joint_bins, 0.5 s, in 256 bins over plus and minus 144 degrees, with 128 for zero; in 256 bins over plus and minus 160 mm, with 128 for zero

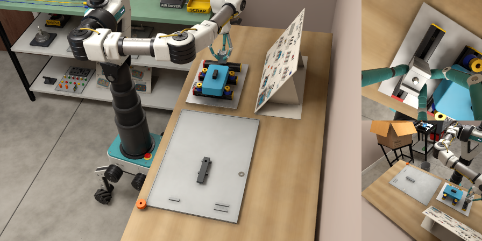R joints 94 -6 -93 76 -87 89 -16, 431 219 95, -1 -3 -100, 14 -99 3, 26, tips 0 -30 200, 12 8 200, -12 8 200. Torso joints 359. Base. Camera 1021 -1274 1375, -34 60 -72, 91 40 -9

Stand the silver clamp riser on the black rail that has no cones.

127 128 127 128 127 127 128 16 128 128 128 128 128 128 128 128 128 128 128 128 128
